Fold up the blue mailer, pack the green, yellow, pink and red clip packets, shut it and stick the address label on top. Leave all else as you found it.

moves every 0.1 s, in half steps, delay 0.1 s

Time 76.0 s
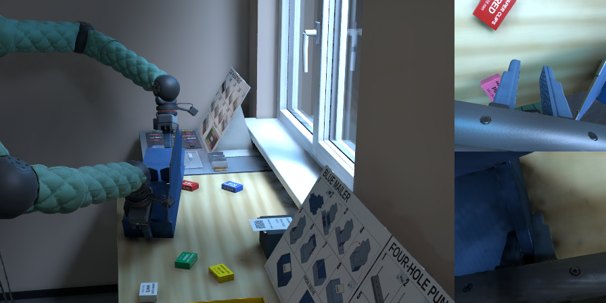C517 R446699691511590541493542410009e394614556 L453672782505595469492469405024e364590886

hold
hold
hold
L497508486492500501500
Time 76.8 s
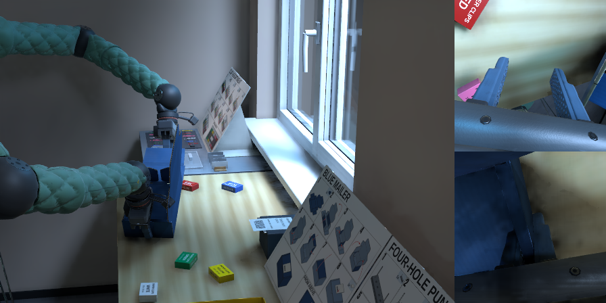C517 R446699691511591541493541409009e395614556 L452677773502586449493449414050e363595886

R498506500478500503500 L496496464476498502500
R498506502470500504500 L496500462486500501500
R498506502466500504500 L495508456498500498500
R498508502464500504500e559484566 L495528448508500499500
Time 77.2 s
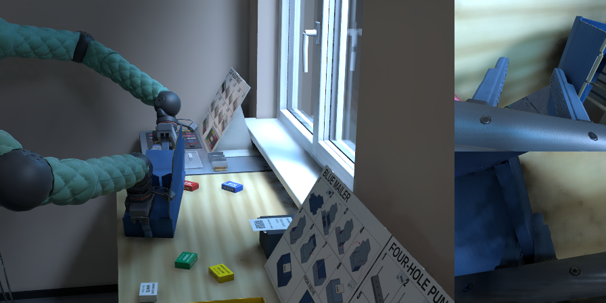C517 R446699691510597521492522403009e403612564 L452678765502580440493440420050e364599884

R498508502462500505500 L494554444512500499500
R498508502468500504500 L494566446512500499500e555528458
R498506502482500503500 L493560458e542524467
R496506502494500502500 L494522474494500500500
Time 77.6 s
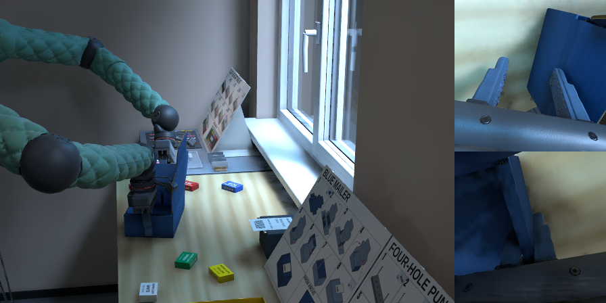C517 R446699692508600498492499400009e412608575 L451690755502584445493446416051e374603877

R496506500 L495476490478500501500
L497456492474500500500
L497468478480500499500
L495490460492500501500
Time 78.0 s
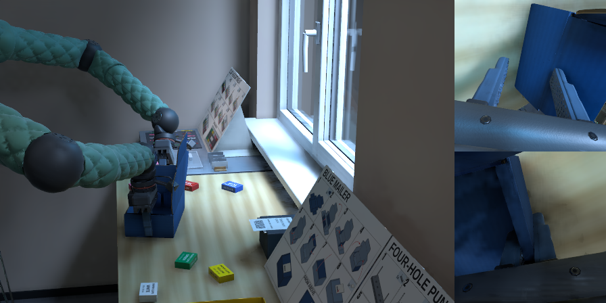C517 R446699692508600498492499400009e412608576 L451685752501574433494433426050e370606879

R498506498498500500500 L497500452504500500500
L495504454518500499500
L496506466528500498500e560482462
L494510474536500498500e563474460
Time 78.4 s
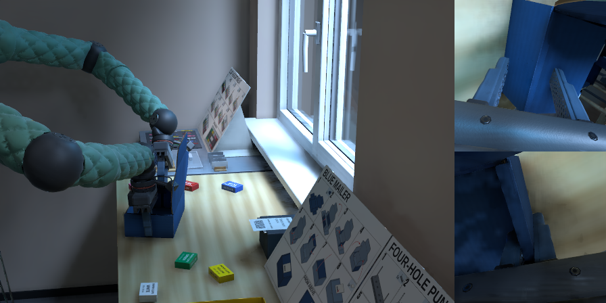C517 R446699692508600498492499400009e412608575 L450686744502581442493442419050e378604874

L497510484538500497500e561478458
L497510486538500495500e561482454
L497512486538500495500
L497512488540498497500
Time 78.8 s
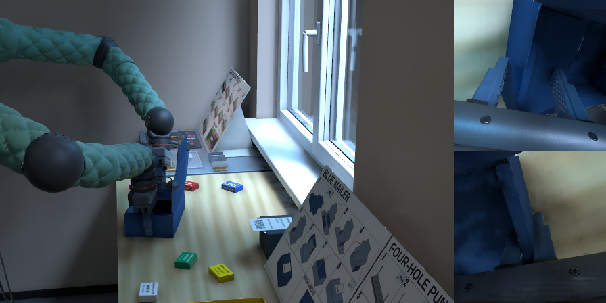C517 R446699692508600498492499400009e412608576 L450689741504594465492466406050e389600866

L497516490540498497500
L498520494538500495500
L498522496538500495500e560492434
L500524506530500498500
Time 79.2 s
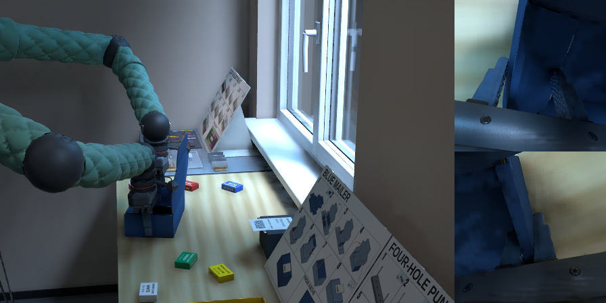C517 R446699692508600498492499400009e412608576 L450693740506600492492493401050e401597854

L501524522516500499500
L500520528
L499512522
L499506512
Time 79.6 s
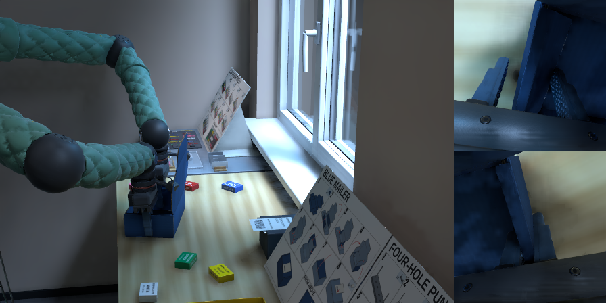C517 R446699692508600498492499400009e412608576 L450697744507600499492499400051e402598854

hold
L498500500502500500500
hold
hold
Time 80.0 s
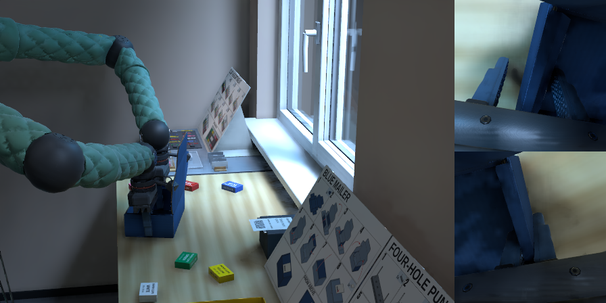C517 R446699692508600498492499400009e412608576 L450698744507600499492500400051e401598854

L498498500500500500460
L498498500500500500460
L498498500502500500460
L498498502502500500462
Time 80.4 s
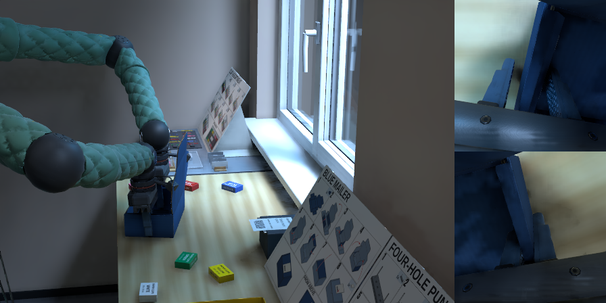C517 R446699693508600499492499400009e413608576 L450698743506600499492500400024e402598853

hold
hold
hold
hold
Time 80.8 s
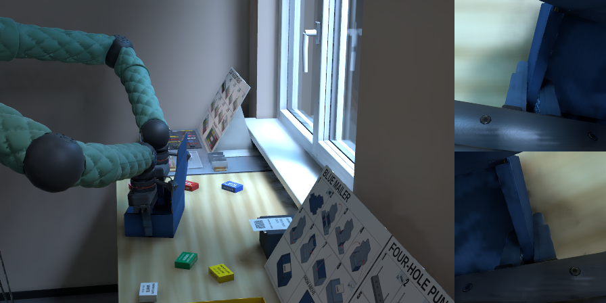C517 R446699692508600498492499400009e413608576 L450697745506600500492500400009e401598854

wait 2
L498510496500500500504
L498516496
L498522496
L498526496
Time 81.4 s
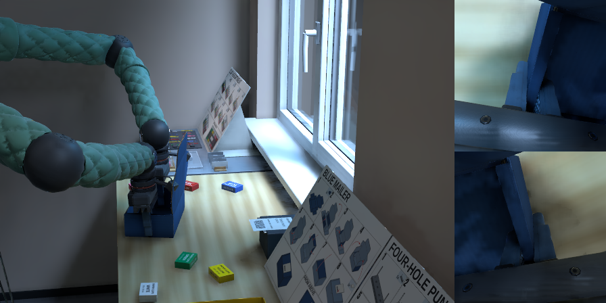C517 R446699692508600498492499400009e413608576 L450697745506600500492501400009e402598854

L498528496498500500504
L498528496
L498524496500500500500
L498520496
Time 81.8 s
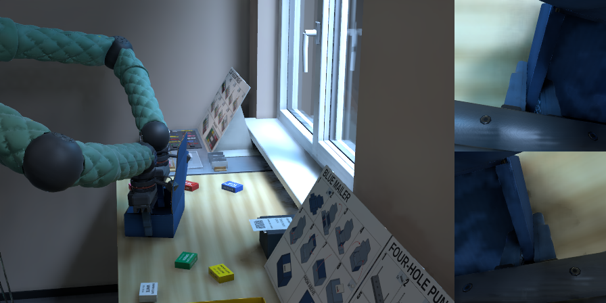C517 R446699692508600498492499400009e413608576 L450699745507600500492501400009e402599853

L498510496
L496500496
L496498496
hold
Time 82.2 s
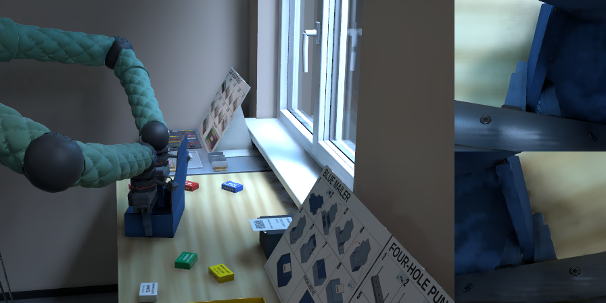C517 R446699692508600498492499400009e412608576 L450699745507600500492501400009e401599854

hold
R498506498498500500521 L498498496500500500521
hold
hold
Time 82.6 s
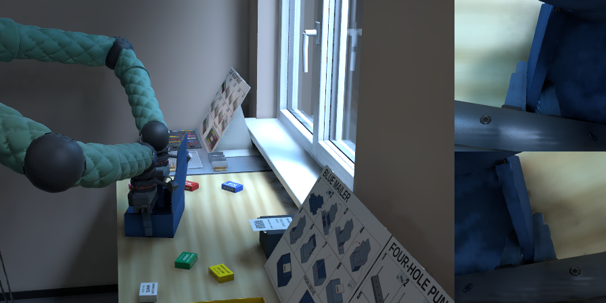C517 R446699692508600498492499400015e412608576 L450699744507600500492501400021e401599853

hold
R498498500500500500500
hold
hold
hold
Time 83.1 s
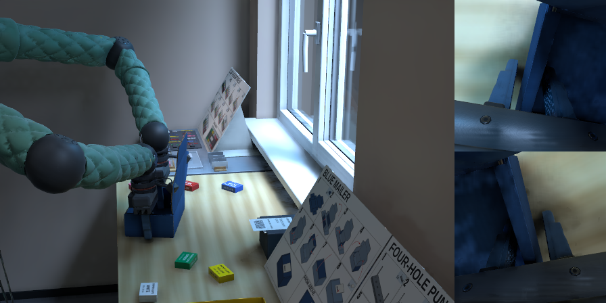C517 R446700692507600498492498400030e413608576 L450699744507600500492501400030e401599854

hold
R498498498 L498498500
L498498502
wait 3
R498456500502500500500 L498462498e506480500
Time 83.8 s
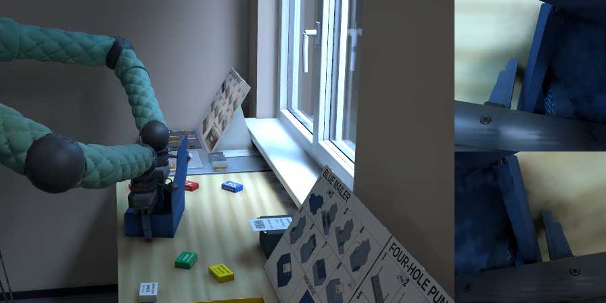C517 R446700692508600498492498400030e412608576 L450699745507600500492501400030e401599854

R498416500504500500500 L498426498e504462506
R498408498 L498414500e502462506
R495428492 L496430504e499472508
R497460482 L501458518e493482513
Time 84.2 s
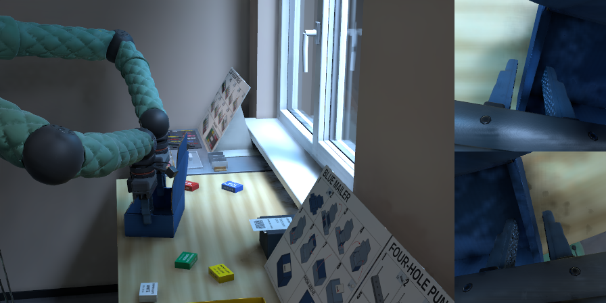C517 R446685692508600499492500400030e412600572 L450685745507600500492501400030e400590857

R498494470 L502494528
R496520476 L501518522
R497528492 L500528506
R500526500 L498526500
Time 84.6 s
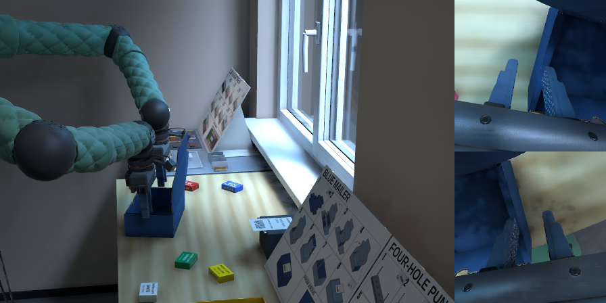C517 R446684688508600500492500400030e410600569 L450684749507600500492500400030e398590859

R500530498 L500528500
R500532498 L500530502
R500528496 L500528502502500502500
R500514496 L498512502
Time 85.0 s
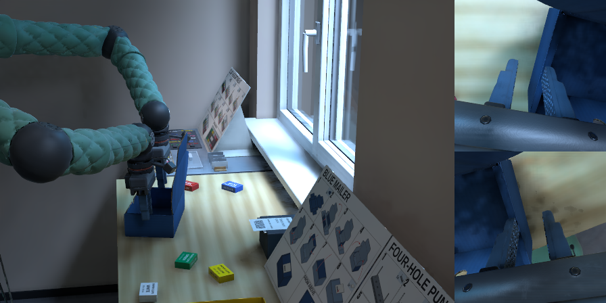C517 R446684688508600501492502400030e410601569 L450684749507600498492499400030e398591859

R500496496e509490507 L498494502
R498478494e506484504 L498478504
R496464494e504482500 L498464504
R494468494 L494466502
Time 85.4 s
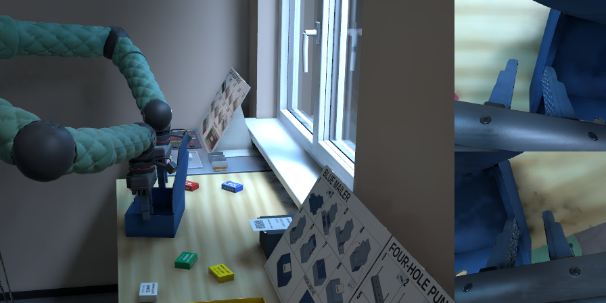C517 R446682687507600500492500400030e410598568 L451682750506600499492500400030e397589860

R492484497
hold
hold
hold
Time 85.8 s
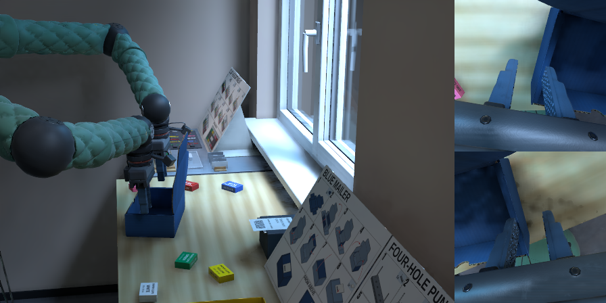C517 R445679687508600499492500400030e410597568 L451679750507600500492500400030e397588861

hold
R500498498
hold
hold
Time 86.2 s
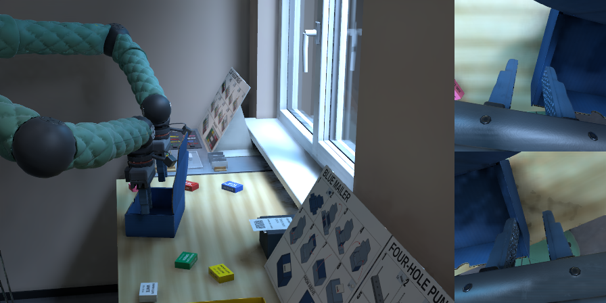C517 R446680686507600499492500400030e410597568 L451679750507600500492500400030e397588861

R498498500
hold
hold
R512490465500506498540 L483498523500516498540
R523480428500512494540 L467496548498532496540e461488541
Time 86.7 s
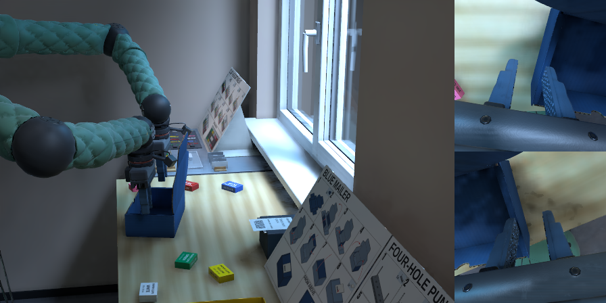C517 R446679686508600499492500400030e408597566 L450679750507600500490500400030e395588863

R527474416499514492540 L462494557498536496540
R530476416497514492536 L462494557498538496523
R539490423498514494500e472488466 L464496555498538498500
R551500426500514494500e476492474 L466498558498538498500
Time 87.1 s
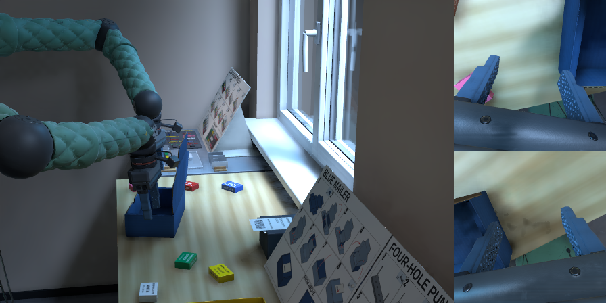C517 R453675668513599497481500402078e399592554 L442679763509599496463499407078e382585875

R560512436500514494500e485502485 L466498556498538496500
R559518446498512494500e494508494 L464496557498538496500
R534510468498508494500e500508502 L464496555498536498500
R509502489e504506506 L464496555498536498500
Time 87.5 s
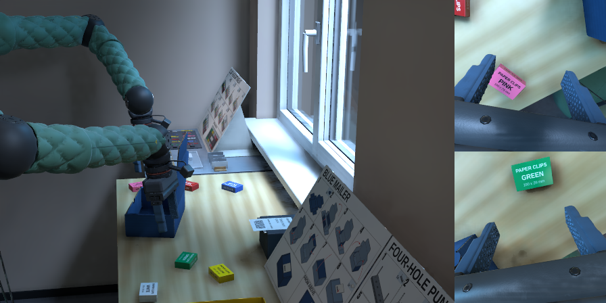C517 R466678655516599495472500404078e396593551 L435678776510599491438499422078e367582885

Re507506508 L462496557498538496500
L462496559498538496500
L462496557498538496500
L465496552498534498500
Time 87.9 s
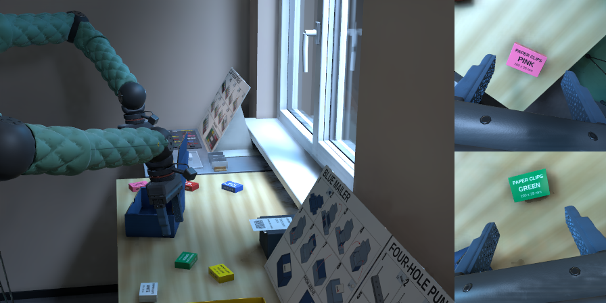C517 R466678654517598495471500404078e396593551 L427678788509599486418500443078e350581893

L480496531500520498500
L493498509500508500500
L500498496
hold
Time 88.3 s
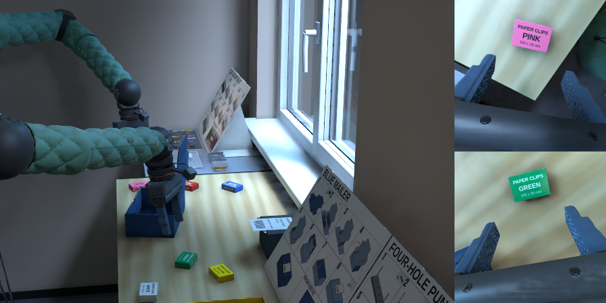C517 R466678654517598495471500404078e396593551 L423678794508598484411500454078e345580895

hold
hold
R496494498 L496496500
R496494498 L496496498
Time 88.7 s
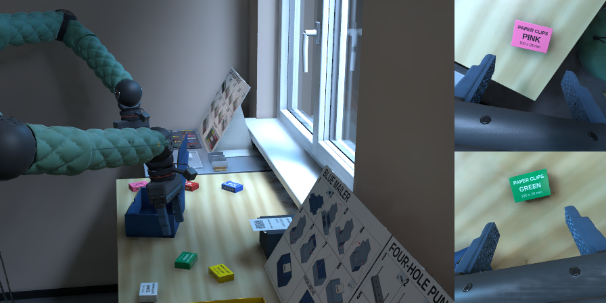C517 R466678655517598495471500404078e396593551 L424678794507599485411500454078e345580895

hold
R498498498
hold
hold
R517526489
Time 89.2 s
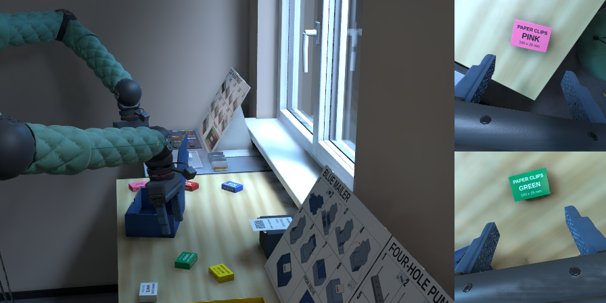C517 R466678655517598495471500404078e396593551 L423678794507599485411500454078e345580895

R535554480
R533572482502500502500e516530523
R521574489 L500496498
R512566493
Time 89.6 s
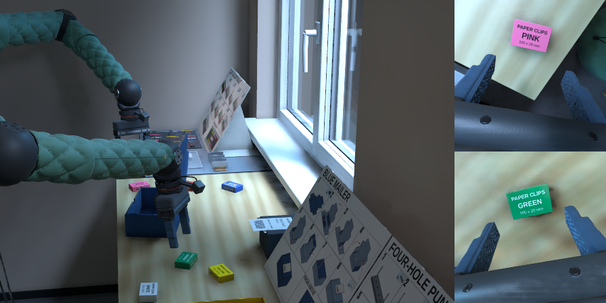C517 R472690652516599495471500404078e397598553 L423678794507599485411500454078e345580895

R506550498
R502528498
hold
hold
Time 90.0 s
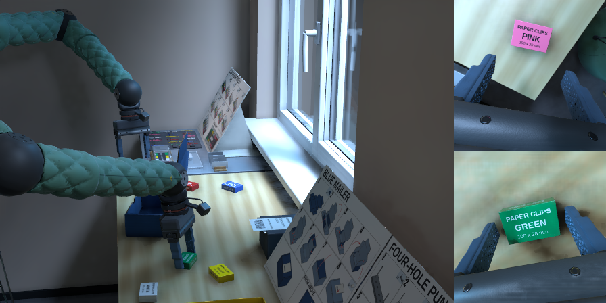C517 R474700651516599495471500404078e398602555 L424678794507599485411500454078e345580895

hold
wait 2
R500498498
R500500498
hold
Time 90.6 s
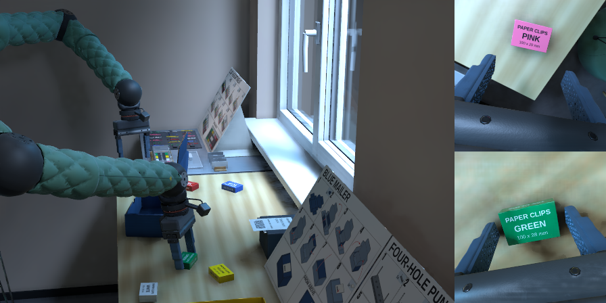C517 R474700651516599495471500404078e398602555 L424678794507599485411500454078e345580895

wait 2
R498496498500500500460
R500496498500500500460
R500498498500500500460
R498498498500500500460
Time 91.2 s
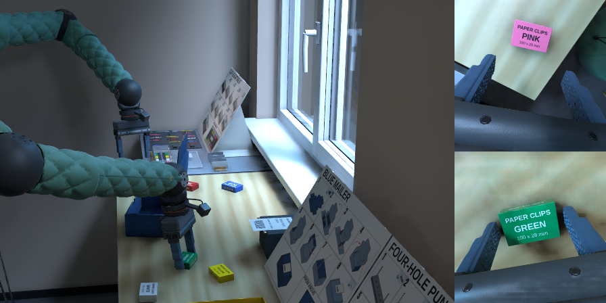C517 R474700651516599495471500404059e398602555 L423678794507599485411500454078e345580895

R498498498500500498490
R498498498500500498490
R494476500500500500490
R486434501e504472496
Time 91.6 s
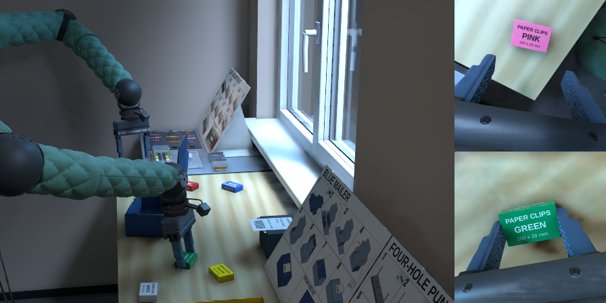C517 R474699651517598495471500404059e397602555 L424678794507599485411500454078e345580895

R476408508500498500500e501458490
R465406518e501462492
R450422533500496500500
R437442548500492502500
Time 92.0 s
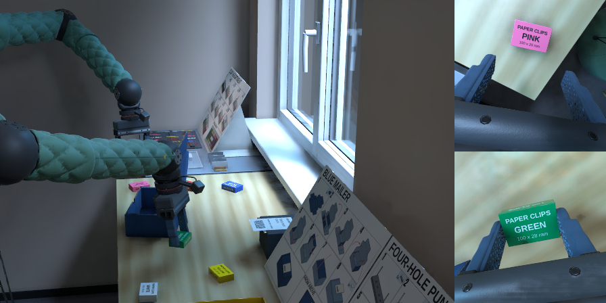C517 R468681654517598495472500404059e396593551 L423678794508599485411500454078e345580895

R432458559500490502500
R432466565500490500500
R447478574500490500500e539500542
R468494590500490500500e556508564
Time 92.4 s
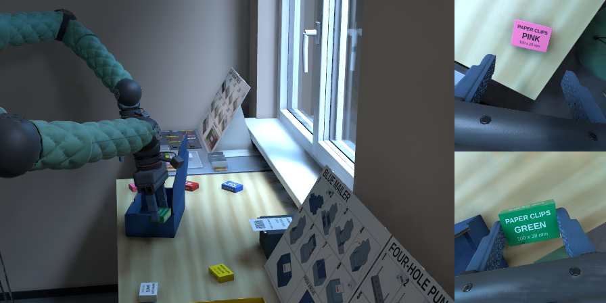C517 R454673668518598497479500402059e401592556 L424678794507599485411500454078e345580895

R484506597500490500500e561518578
R491510603500490500500e562524586
R493510601500490500500e558522586
R491512601502490500500e554522591
